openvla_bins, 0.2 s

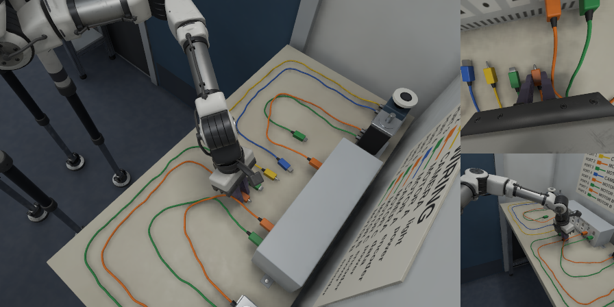R 29 100 795, 23 65 72, -58 69 -44, 16. Camera 751, 5 -50 -86

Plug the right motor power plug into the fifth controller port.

130 122 118 128 128 128 0
